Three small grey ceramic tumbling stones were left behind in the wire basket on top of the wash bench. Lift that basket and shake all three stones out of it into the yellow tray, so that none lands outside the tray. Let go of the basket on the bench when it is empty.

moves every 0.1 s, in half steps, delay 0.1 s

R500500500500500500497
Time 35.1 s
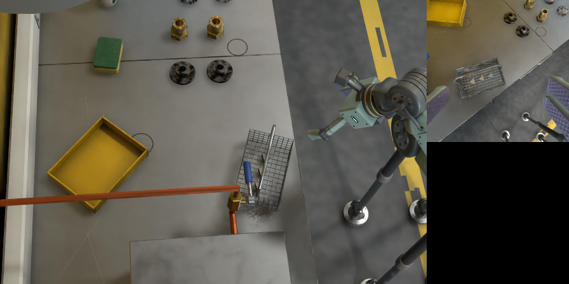C564 R572793411457584531555497584120e652789337

R498502502498502500500
R493506505494506497489
R486514510488512496500
R480520513483520493486e445484499
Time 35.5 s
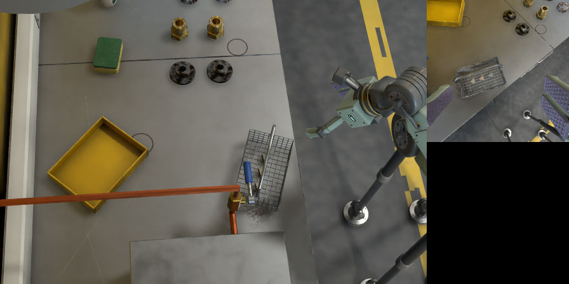C564 R571794412459586530557499582111e650788337

R475526516479526493500e417488497
R472528520477526492485e403492498
R472528520477526492500e410488506
R472528520477526492487e417486513
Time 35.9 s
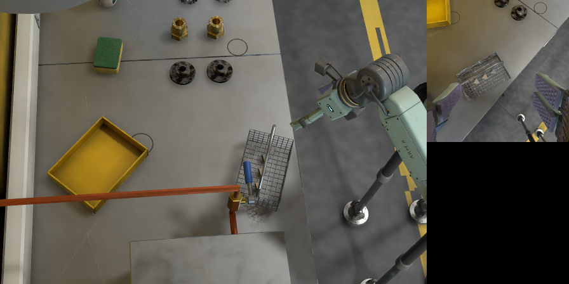C564 R566799416468592523571507570093e634786337

R472528520475528492500e420484517
R472528520475528492486
R473528518475528492500
R473526518477526492485
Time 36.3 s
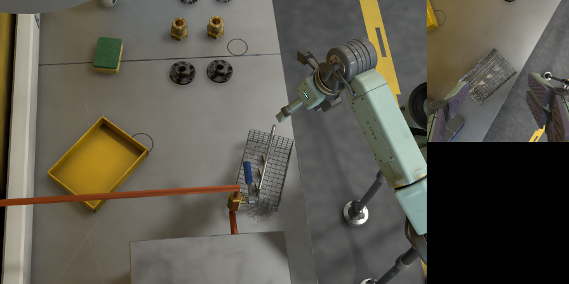C564 R560805420478597511585513551077e617782341

R473526518477526492500e434486530
R470528520477526492487e420500532
R470528520477526492500e424502534
R473526518477528492486
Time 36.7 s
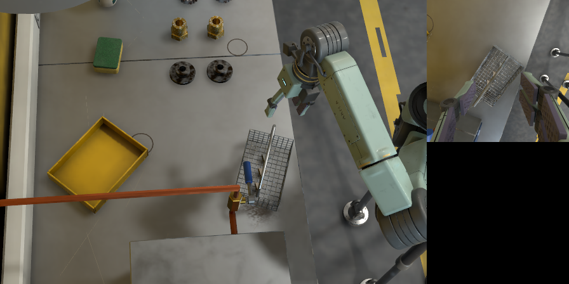C564 R554811424486599497594514531058e603779348

R473526518477528492500
R473526518477526492490
R470528520477528492500
R471526518477528492500
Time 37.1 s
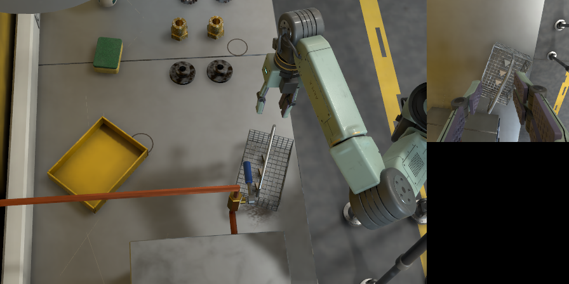C564 R548817428490598483599512509044e591777357

R473526518475528492500
R472526520477526494500
R473526518479526494500
R475522516481524495500
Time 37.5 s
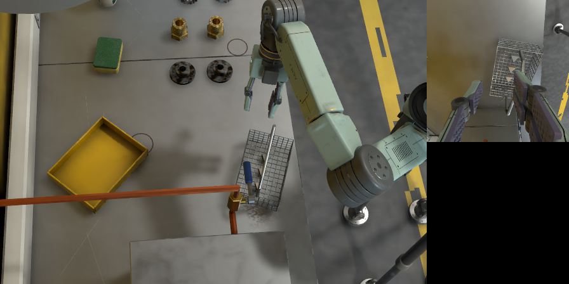C564 R542823432490594467599505487044e581775367

R482516511485518495500
R489510508490510496500
R493506503496506499500
hold
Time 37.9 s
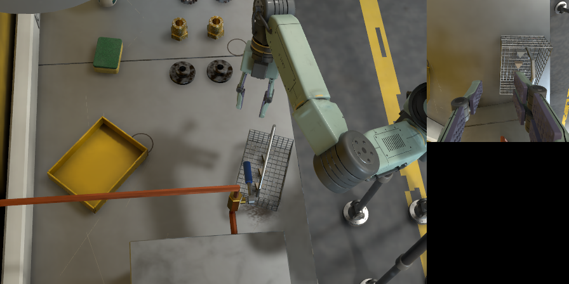C564 R538826434490591459597500475044e575775374

R500500500500500500500
hold
hold
R501512494
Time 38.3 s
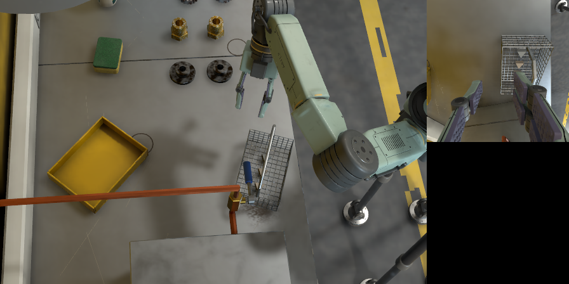C564 R538826434489591459597500475044e575775375

R500532486
R498560475
R495584467
R496596465
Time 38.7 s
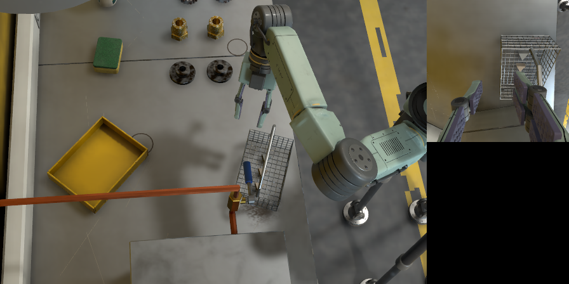C564 R538835431489591459597500475044e574778372

R498596465
R501586468
R503568472
R503546482
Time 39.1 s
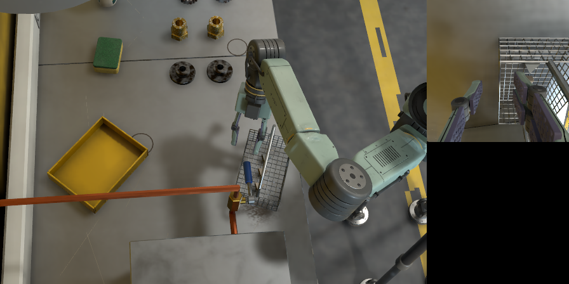C564 R537855423489591459597500475044e574786365

R502526490
R501512496
hold
hold
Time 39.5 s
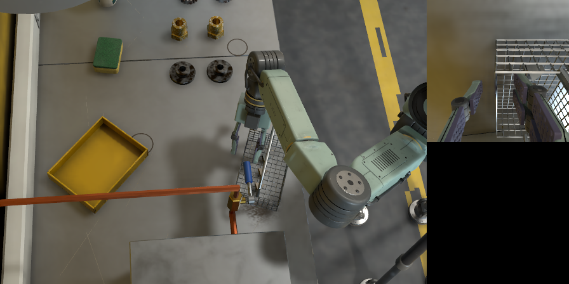C564 R537860421489591459597500475044e574789363

R500500500500500500460
R500500500500500500460
R500500500500500500460
R500498500500500500461
hold
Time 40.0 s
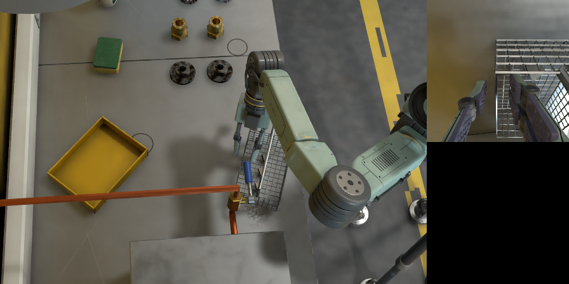C564 R537860421489591459597500475028e574790363

R500500500
hold
hold
hold
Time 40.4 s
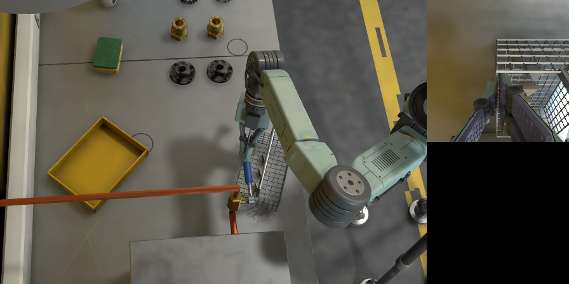C564 R537860421489591459597500475003e574789363

hold
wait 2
R500490500
R500476502
R494454509504494503500
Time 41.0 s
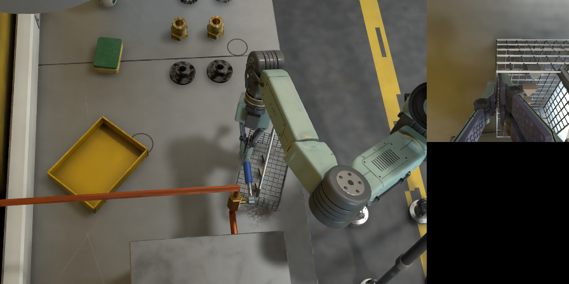C564 R537859421489591459597500475003e574789363

R491438519508486503500
R485432528513476506500
R480436533515470510500
R479448531513468510500
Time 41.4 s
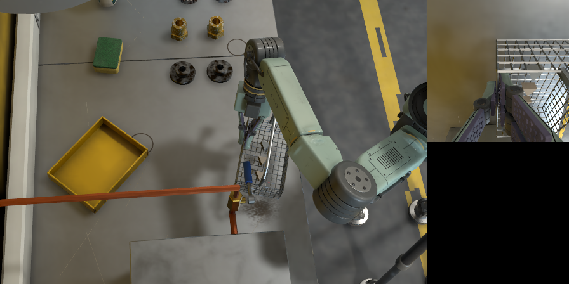C564 R535848425490593464599505485003e576785364

R479454531513466510500
R482464525511466510500e490496515
R480466521510466512500e480514511
R481470517508464511500e482512511
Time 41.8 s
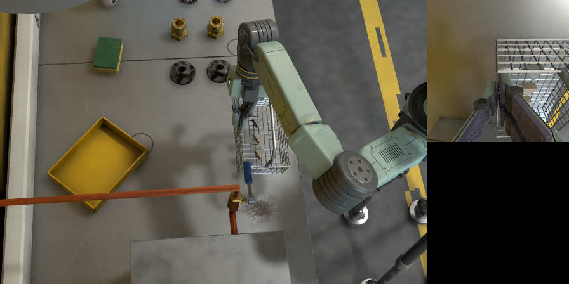C564 R531838432491595471599513511003e575782367

R481474515506464511500
R482474513506464511500
R482476511504466511500
R481478507504464511500
